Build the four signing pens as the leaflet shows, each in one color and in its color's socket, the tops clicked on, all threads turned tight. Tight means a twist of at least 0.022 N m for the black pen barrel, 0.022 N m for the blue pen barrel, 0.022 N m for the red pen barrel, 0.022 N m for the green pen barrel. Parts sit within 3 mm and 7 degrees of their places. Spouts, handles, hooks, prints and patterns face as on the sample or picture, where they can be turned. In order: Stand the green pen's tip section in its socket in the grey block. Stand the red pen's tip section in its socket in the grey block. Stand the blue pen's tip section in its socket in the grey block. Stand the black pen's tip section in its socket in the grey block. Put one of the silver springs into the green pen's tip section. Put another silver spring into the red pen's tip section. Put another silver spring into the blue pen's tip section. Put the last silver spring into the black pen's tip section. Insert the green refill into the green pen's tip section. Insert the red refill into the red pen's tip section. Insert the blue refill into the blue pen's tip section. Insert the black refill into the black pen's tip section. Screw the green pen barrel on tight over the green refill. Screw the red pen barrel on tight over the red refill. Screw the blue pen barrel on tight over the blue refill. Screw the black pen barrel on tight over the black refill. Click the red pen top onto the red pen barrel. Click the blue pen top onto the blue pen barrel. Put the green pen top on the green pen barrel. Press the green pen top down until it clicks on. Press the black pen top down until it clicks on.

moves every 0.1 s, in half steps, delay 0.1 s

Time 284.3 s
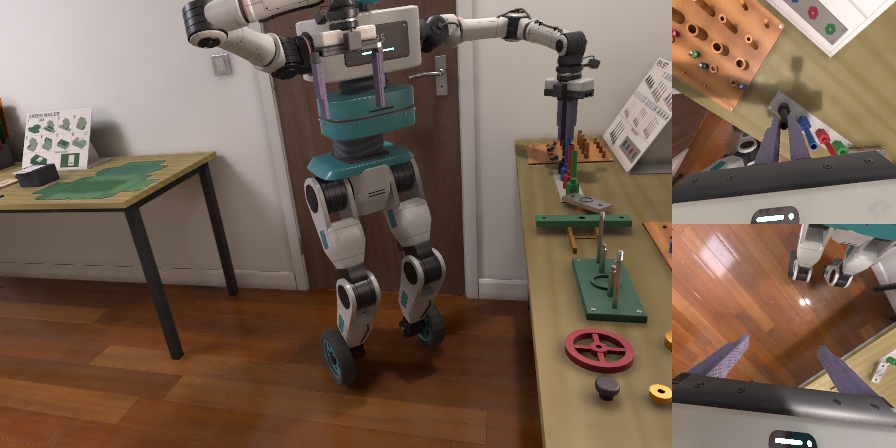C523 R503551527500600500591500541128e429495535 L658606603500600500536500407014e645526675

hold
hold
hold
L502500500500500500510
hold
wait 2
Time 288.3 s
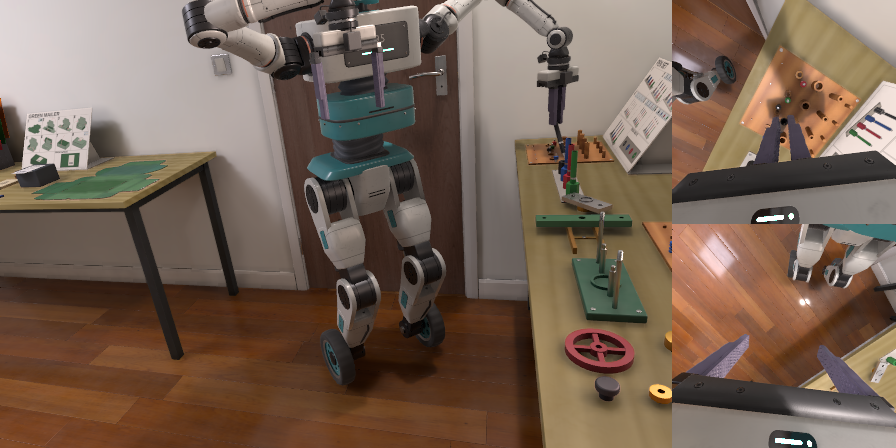C523 R503551527500600500591500541128e429495535 L673607655500600500592500540015e629491692

L507546515500464498500
L505548505500464498505
L504550499498466498500
L504546489498474498500
L500528500500484500500
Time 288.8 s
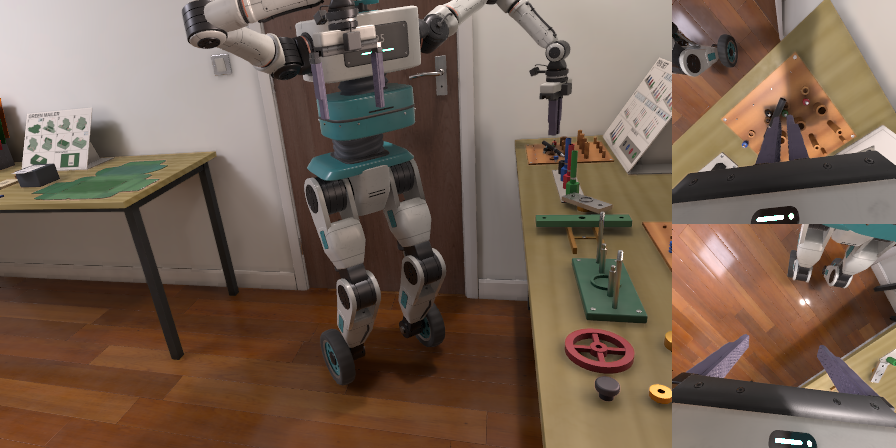C523 R503552527500600500591500541128e429495535 L674619660500600500572500569012e634497689

L498510500
hold
hold
L500500500500500500500
hold
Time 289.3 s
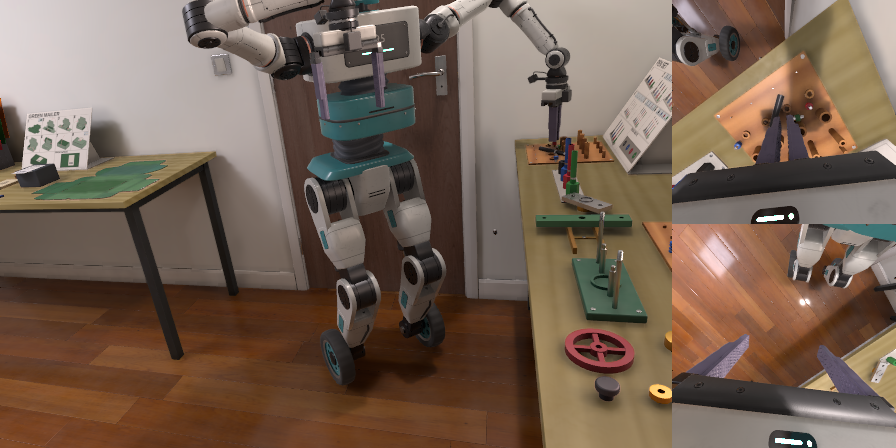C523 R503551527500600500591500541128e429495535 L674621660500600500569500573012e634497689

hold
hold
hold
hold
hold
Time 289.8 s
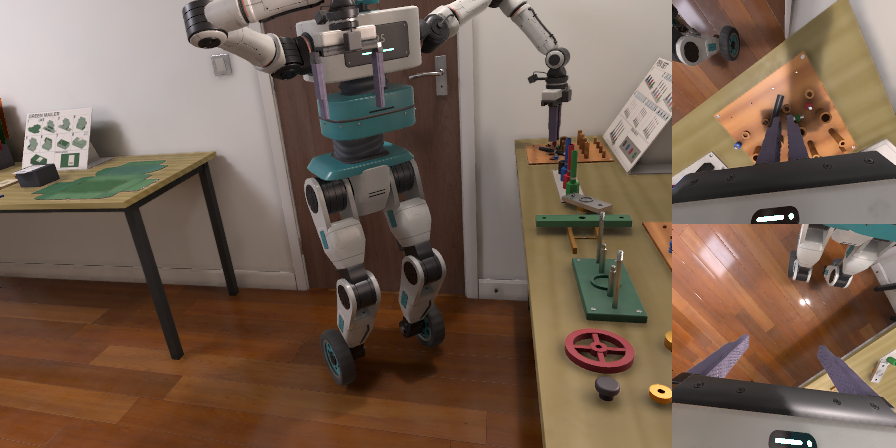C523 R503551527500600500591500541128e429495535 L674621660500600500569500573012e634497689

hold
hold
hold
hold
hold
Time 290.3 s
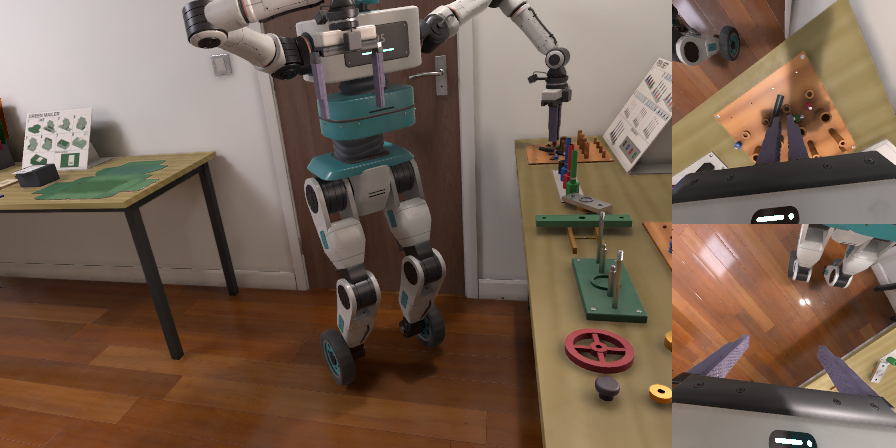C523 R503551527500600500591500541128e429495535 L674621660500600500569500573012e634497689

hold
hold
L500500500500494502512
L500500500498486502500
L498502498496478503500
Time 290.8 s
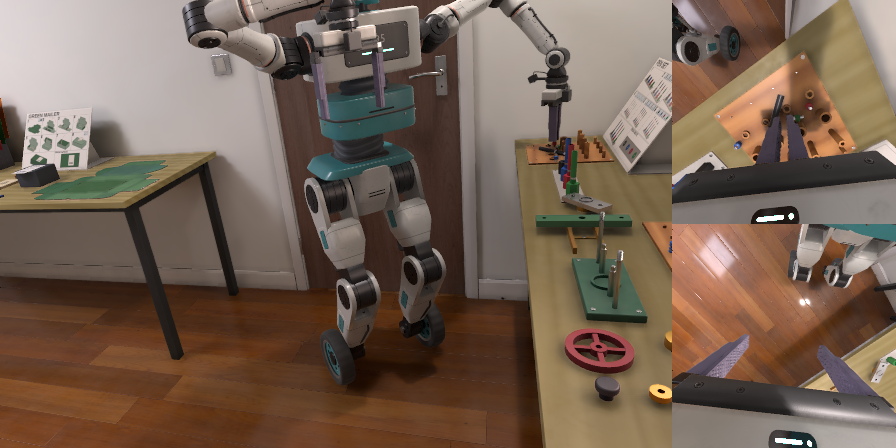C523 R503551527500600500591500541128e429495535 L674621660499600500567500574012e634498689

L496502499497472505500
L496500499497468507500
L496500499495466507500
L496502499495464507500
L498502498495464507500
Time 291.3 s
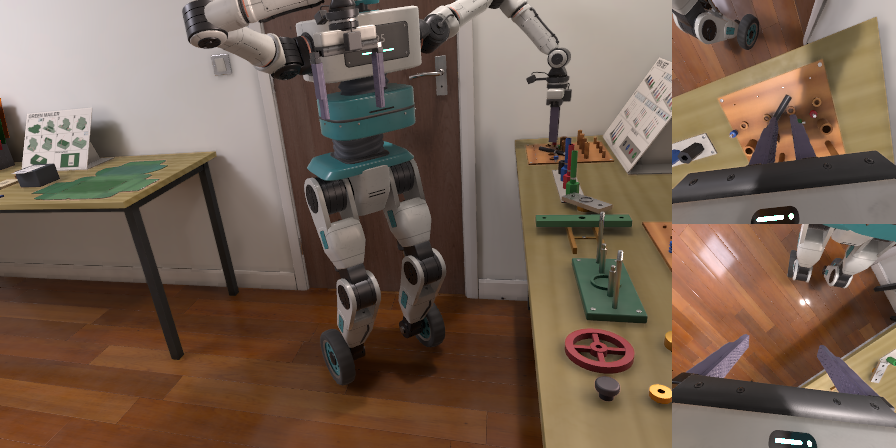C523 R503551527500600500591500541128e429495535 L673622659495600496545506589024e634498689

L497502496495464507500
L496500499497464507500
L498500498497464507500
L498500498495464505500
L497502496495464505500
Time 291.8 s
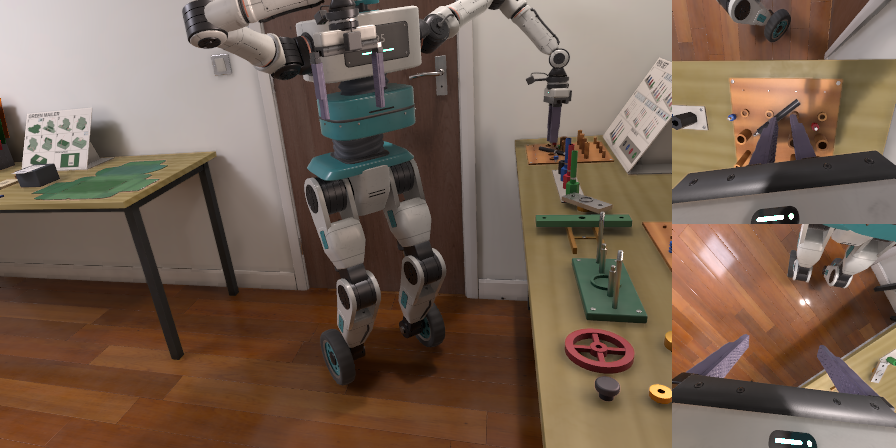C523 R503551527500600500591500541128e429495535 L673622659491599490511511599024e634499689

L498500498495464507500
L497500496495464507500
L497502496497464507500
L498502498497464507500
L498502498495464507500
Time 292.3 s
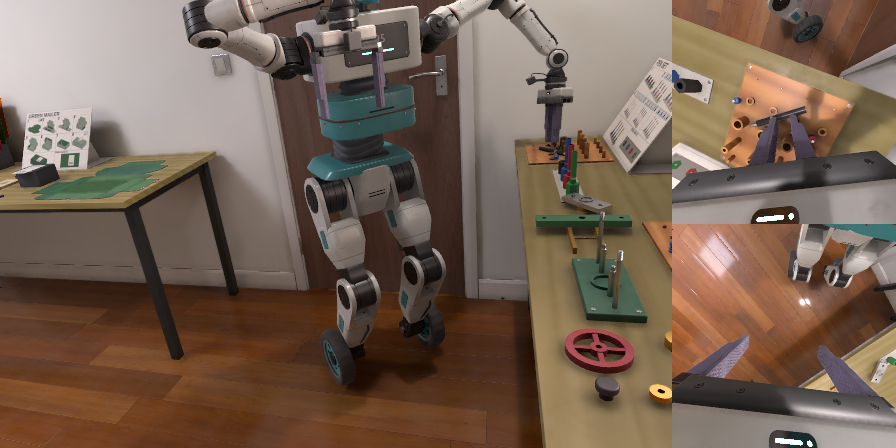C523 R503551527500600500591500541128e429495535 L672622658490598481473515595024e634499690

L498500498495464507500
L497500496495464507500e492504514
L497500496495464505500e488508523
L500500498495466505500e486510525
L500502498497466507500e489508518
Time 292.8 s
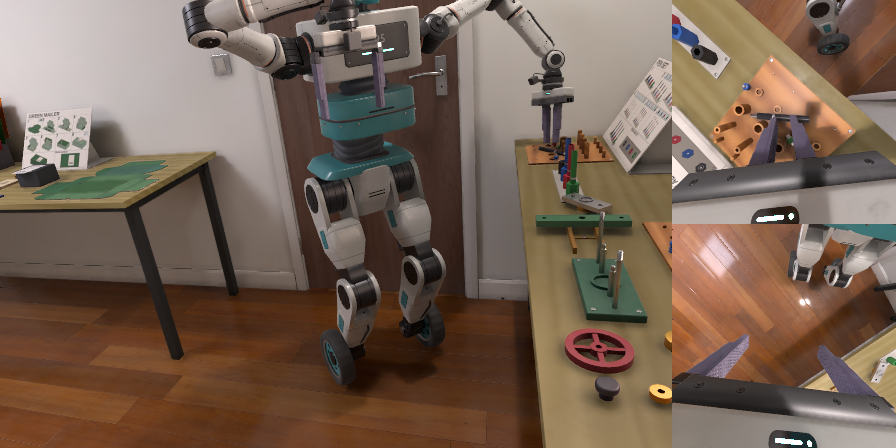C523 R503551527500600500591500541128e429495535 L671623657492596474444517581024e632500693

L500502498497464507500e491508516
L498500498495464507500e488510521
L498500498495464507500e486508521
L500502498495464507500e487504517
L500502498497464507500e487506517
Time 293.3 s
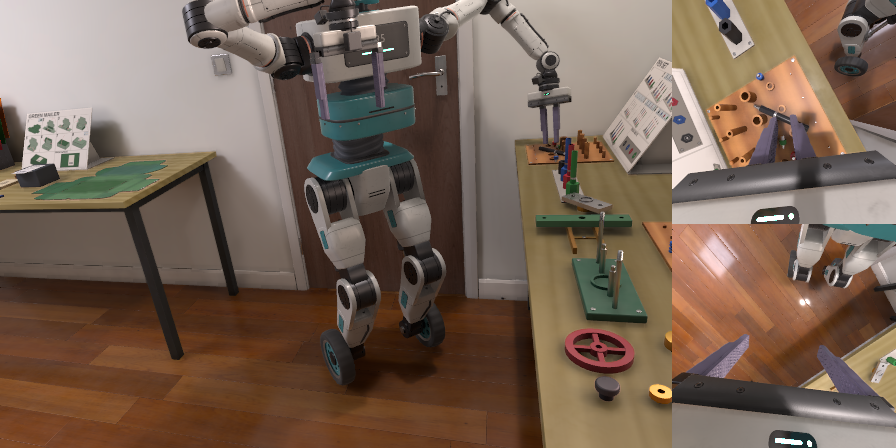C523 R503552527500600500591500541128e429495535 L671623657496595468417515554024e628502699

L500500498497464507500
L500500498495464505500e487504517
L500500500495464505500
L500500498495464507500e490504512
L498502500495464507500
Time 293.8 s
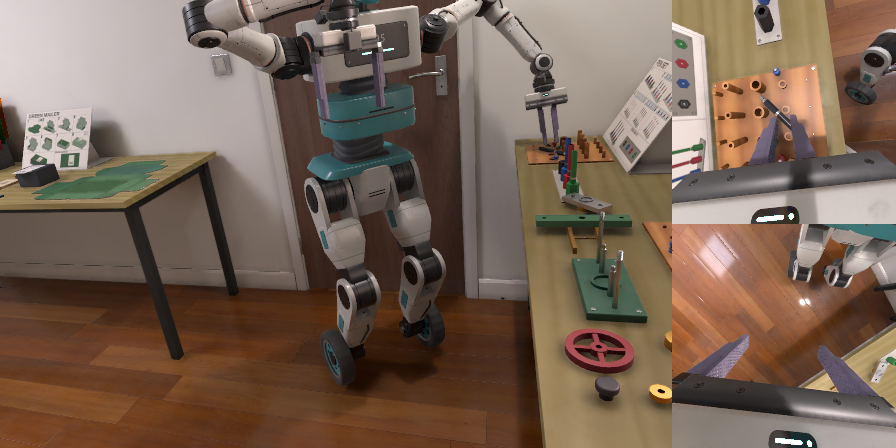C523 R503551527500600500591500541128e429495535 L671623656503593464403511522024e625503703

L500502500495464507500e491498508
L500502500497464507500e490500510
L502500498497466507500
L500500500495466507500
L498500500495464507500e491498508
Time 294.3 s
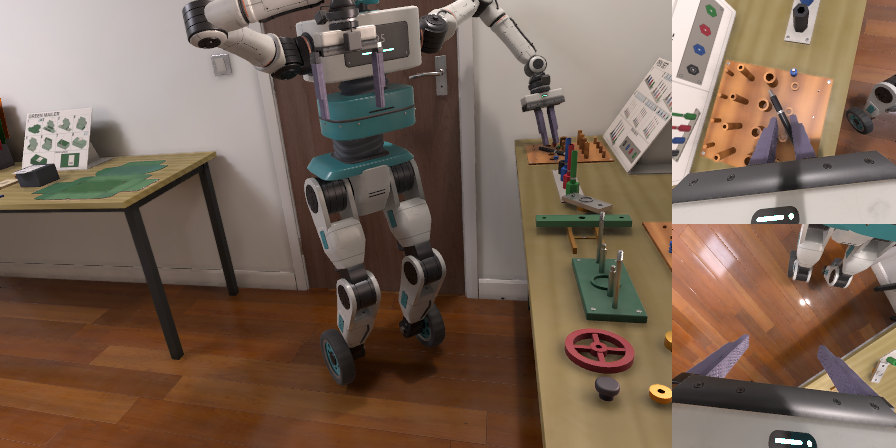C523 R503551527500600500591500541128e429495535 L671623656509592462401506491024e623503705

L500500500497468505500
L502500500497474505500
L500502500498482502500
L500502498498488502500
hold
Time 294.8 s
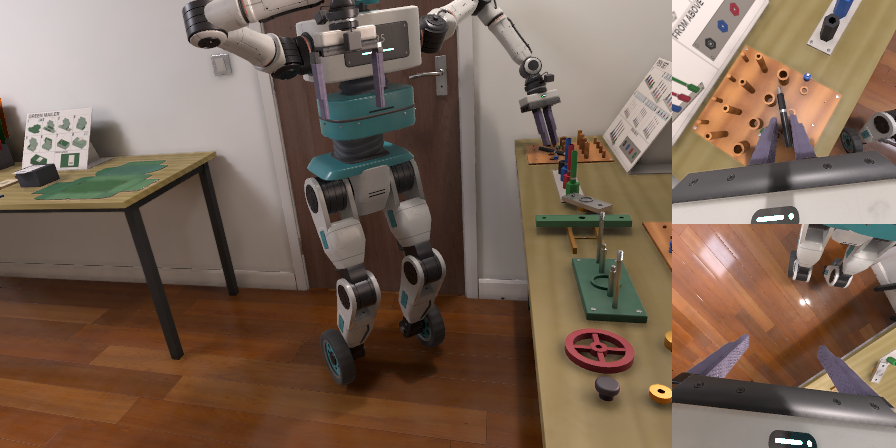C523 R503551527500600500591500541128e429495535 L671624656515591462407500463024e623501705

hold
hold
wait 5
L500500498
hold
hold
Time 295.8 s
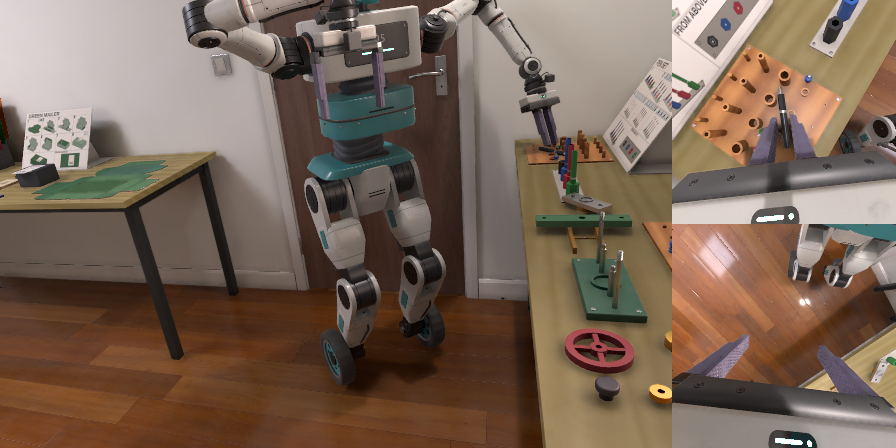C523 R503551527500600500591500541128e429495535 L671624656515591462407500462024e623501705

hold
L500504500
L500510500
L500514500
L500518500
L500518502
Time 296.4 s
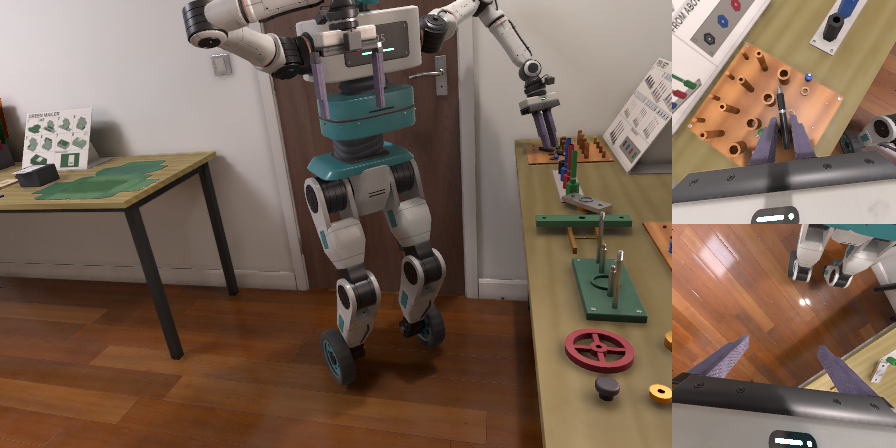C523 R503551527500600500591500541128e429495535 L671627656515591462407500462024e624504704

L500516502
L500512500
L500508500
L500504500
hold
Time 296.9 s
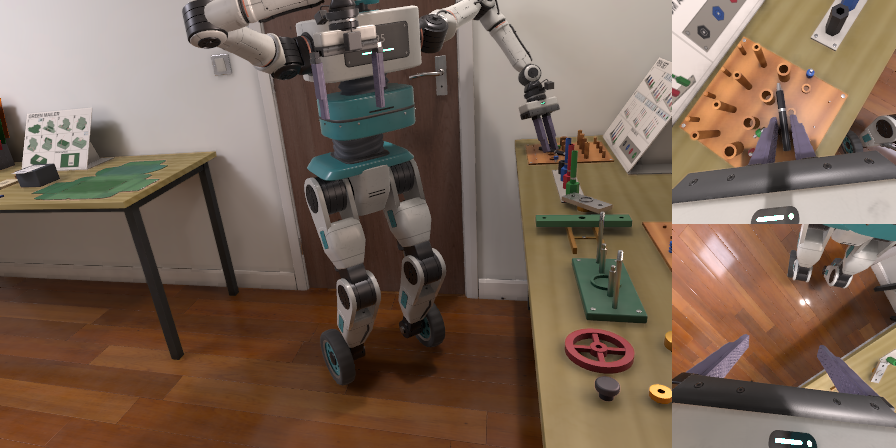C523 R503551527500600500591500541128e429495535 L671629656515591462407500462024e625506704

L500500500
hold
L500500500500500498477
hold
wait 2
L500500500
